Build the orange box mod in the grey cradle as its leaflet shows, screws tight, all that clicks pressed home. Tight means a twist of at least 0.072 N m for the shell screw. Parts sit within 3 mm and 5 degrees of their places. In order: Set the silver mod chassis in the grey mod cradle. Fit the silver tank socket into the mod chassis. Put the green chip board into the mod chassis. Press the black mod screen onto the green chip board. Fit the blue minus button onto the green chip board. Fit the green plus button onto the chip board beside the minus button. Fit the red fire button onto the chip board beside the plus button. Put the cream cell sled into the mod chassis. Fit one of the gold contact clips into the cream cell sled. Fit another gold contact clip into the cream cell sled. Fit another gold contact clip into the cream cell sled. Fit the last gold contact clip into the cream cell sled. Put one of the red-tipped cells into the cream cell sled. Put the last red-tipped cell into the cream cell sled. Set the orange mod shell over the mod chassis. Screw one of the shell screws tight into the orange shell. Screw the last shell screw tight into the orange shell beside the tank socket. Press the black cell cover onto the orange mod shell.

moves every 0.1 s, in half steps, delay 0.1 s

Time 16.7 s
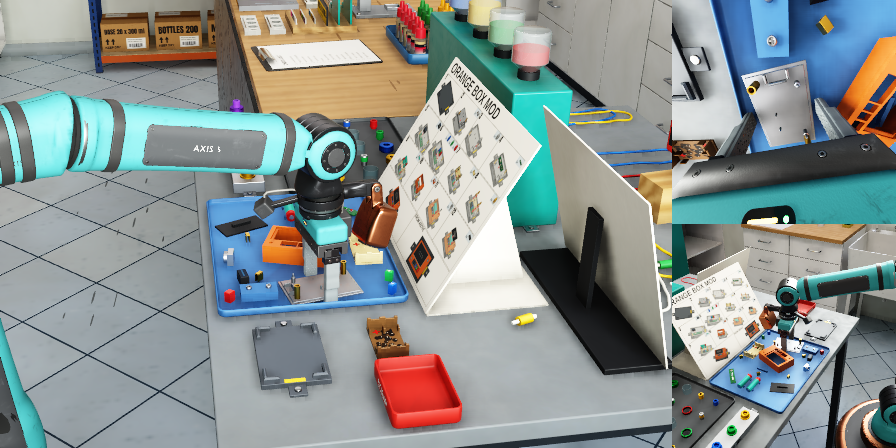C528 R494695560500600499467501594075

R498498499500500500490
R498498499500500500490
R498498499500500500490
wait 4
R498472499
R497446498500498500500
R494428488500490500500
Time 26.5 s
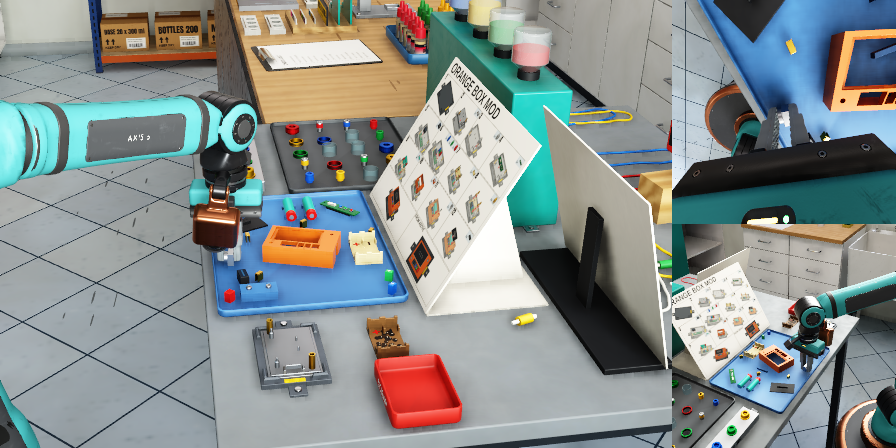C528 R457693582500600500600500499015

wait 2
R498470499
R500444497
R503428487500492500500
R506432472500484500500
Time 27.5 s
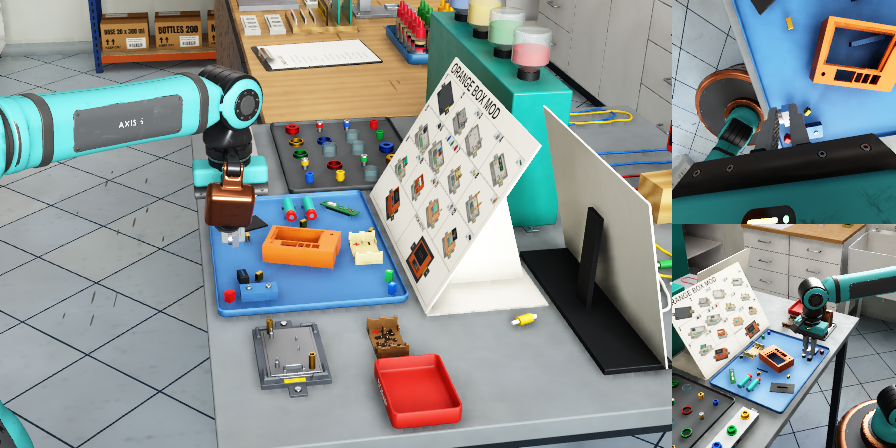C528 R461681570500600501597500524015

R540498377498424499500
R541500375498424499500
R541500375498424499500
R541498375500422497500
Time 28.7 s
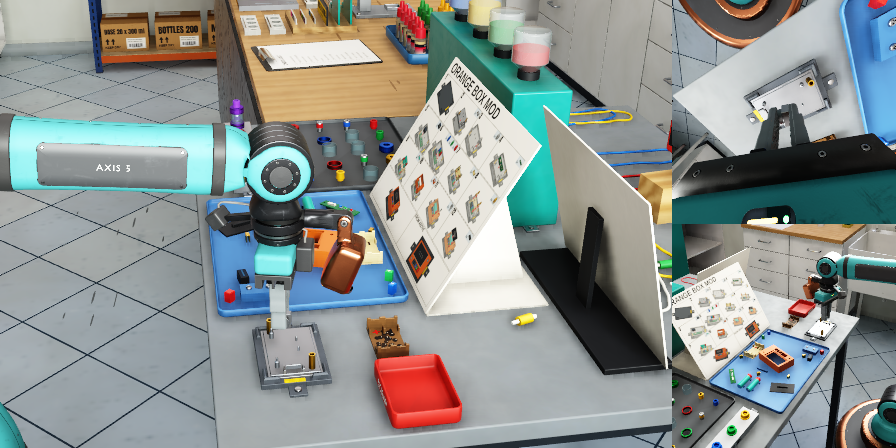C528 R481681512500600501506499600015

R517530445498466499500
R511540466498480499500
R505532484498490499500
hold
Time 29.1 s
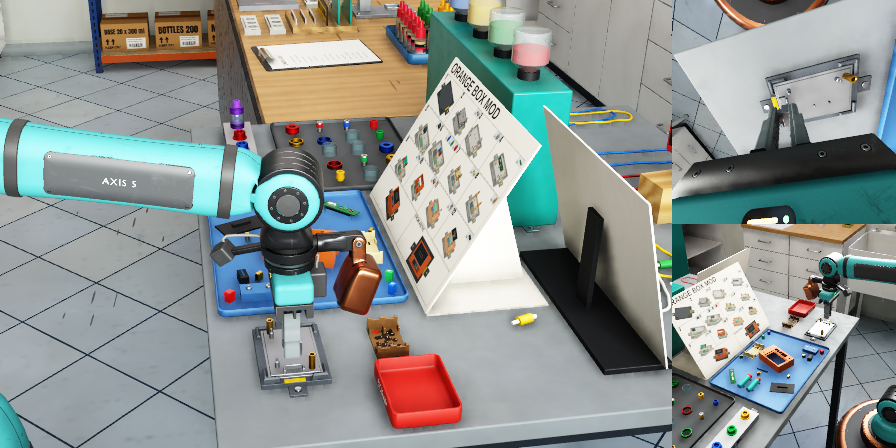C528 R484686502500600500486500599015

hold
hold
R497500500
R497504500
R496510499
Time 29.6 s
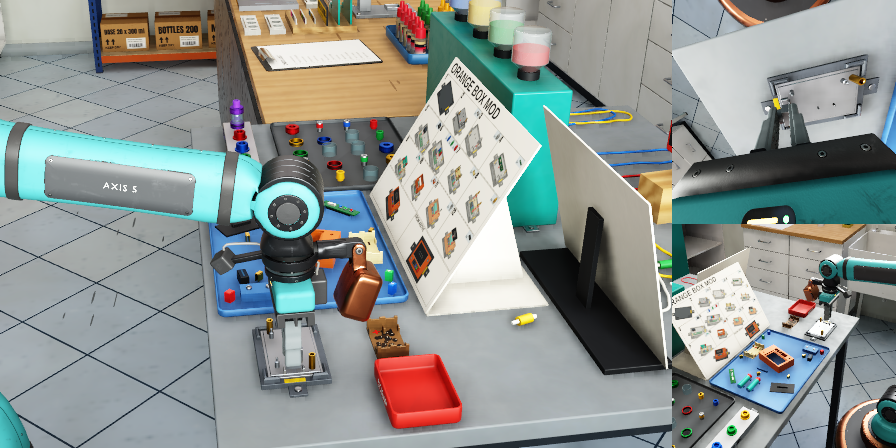C528 R484687502500600500485500599015

R497514500
R497518500
R497516500
R498510499
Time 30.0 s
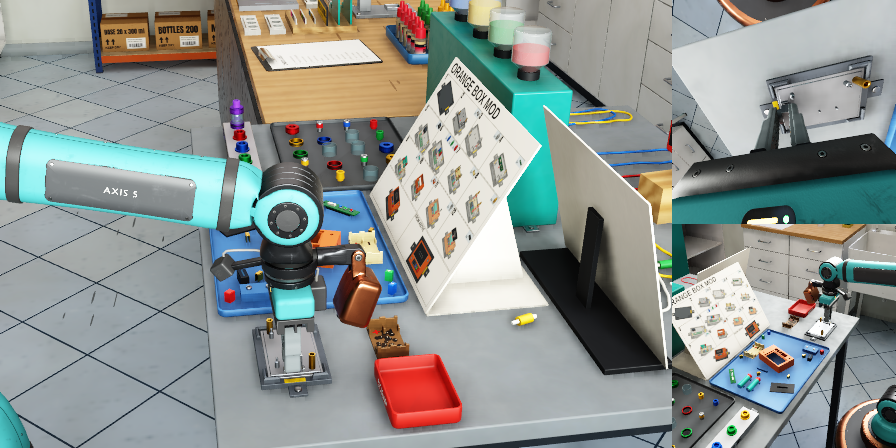C528 R484690502500600500485500599015

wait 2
R498506499
R498512499
R498518499
R498522499
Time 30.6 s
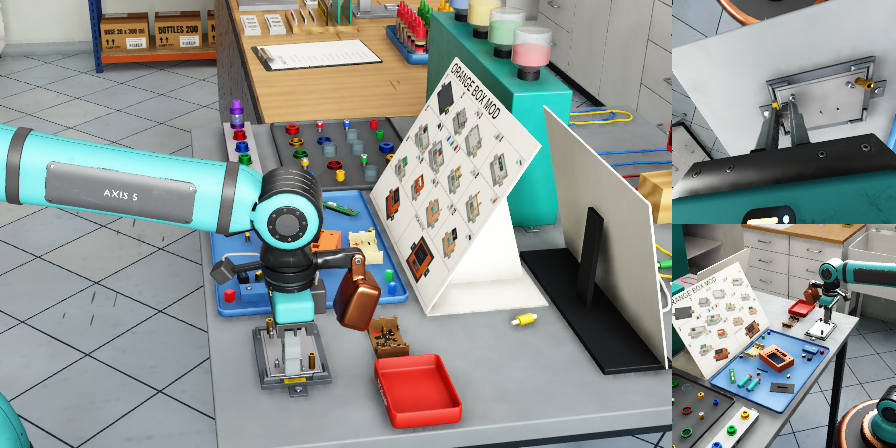C528 R484691502500600500485500599015

R498522499500500500500
hold
hold
hold
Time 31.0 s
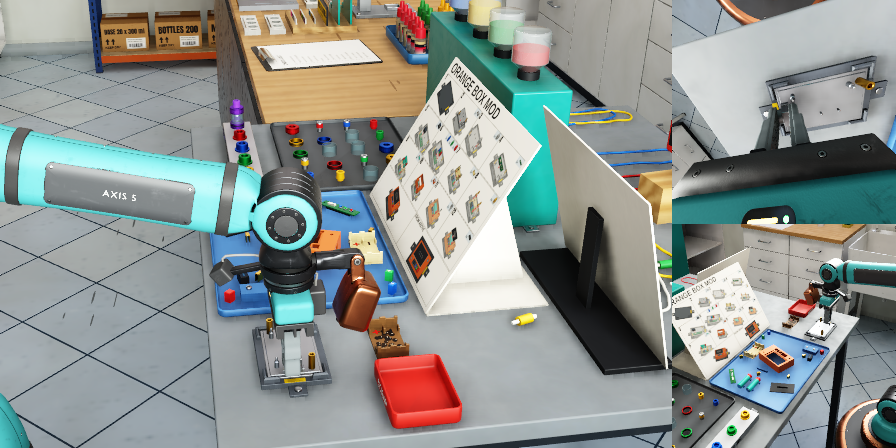C528 R484691502501600500485500599015

R498510499
R498502499
R498500499
R498500499500500500510
R498500499500500500505
hold
R497498500
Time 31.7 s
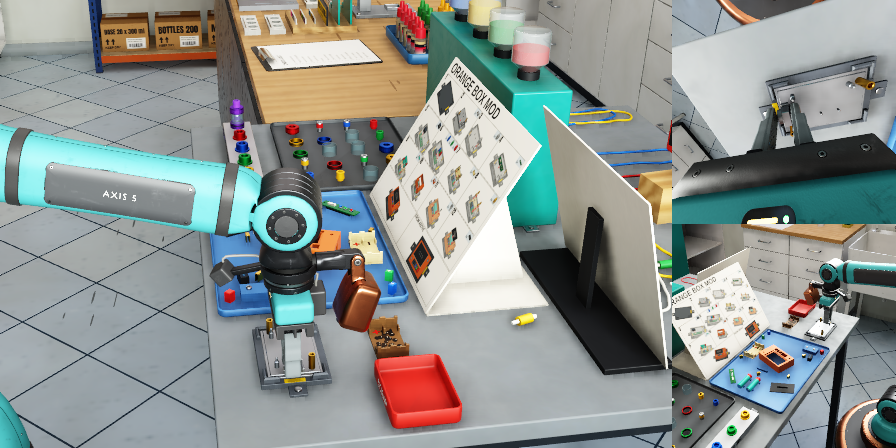C528 R484691502501600500485500599020

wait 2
R498498499
R498494499
R498470499
R499446502498498499500
R499432517498490499500
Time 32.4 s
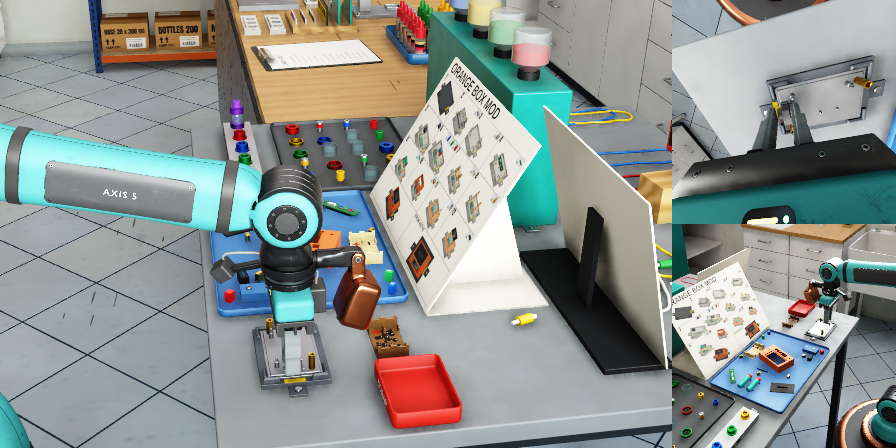C528 R484687502501600500485500599020

R502438537500480500507
R509458570500464500500
R514478597500450500500
R517492619500438500500
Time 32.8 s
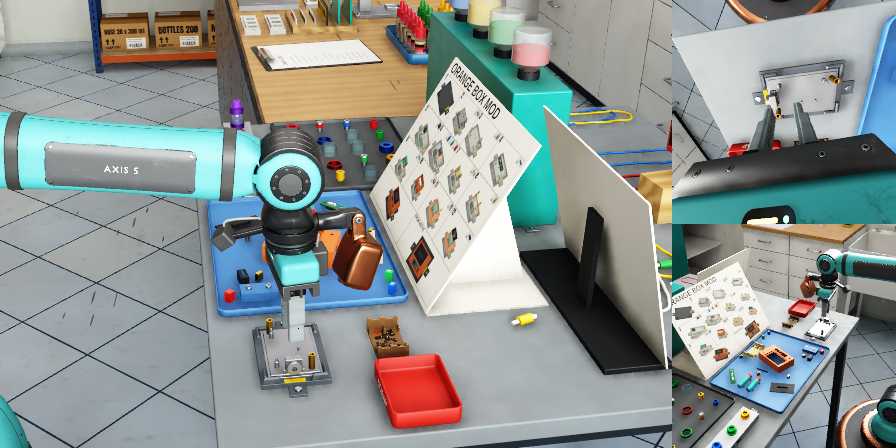C528 R485679511501600500468501595027

R518498630502432501500
R519500636502428501500
R519500639502428501500
R518500640502428501500
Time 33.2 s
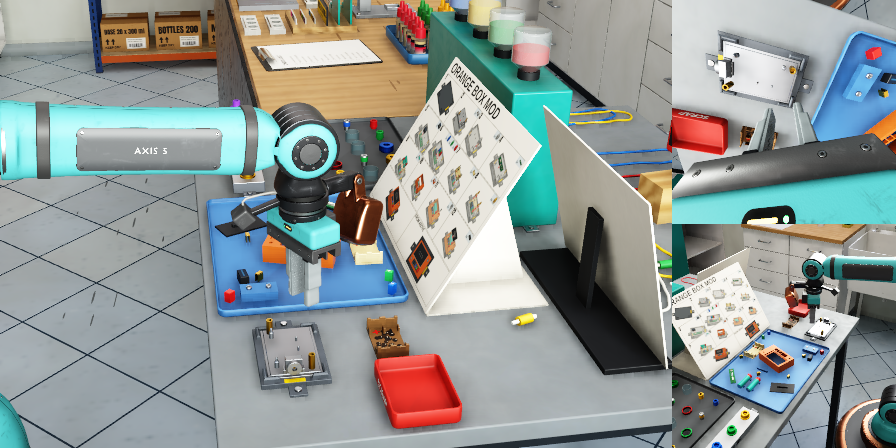C528 R489679533500600499434501575027

R518498640503428500500
R518498640503426500500
R518498640503426500500
R518500640502426501500
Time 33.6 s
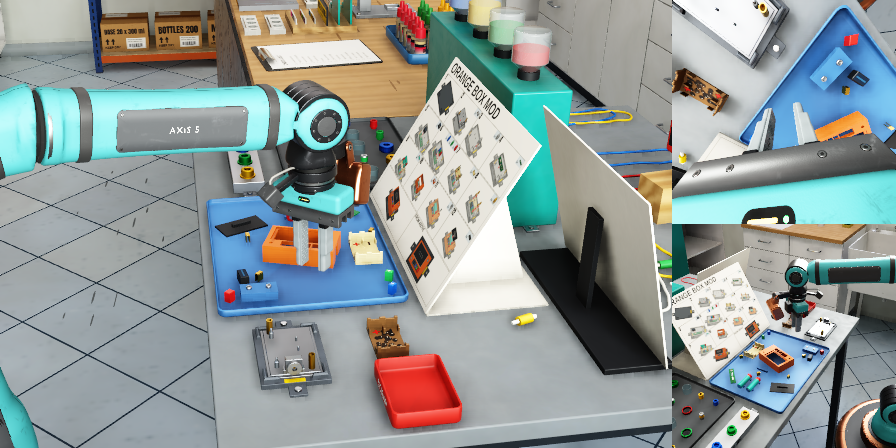C528 R492679554501600500411501546027

R519500639502428501500
R519500639502428501500
R519500639502428501500
R519500639500428500500
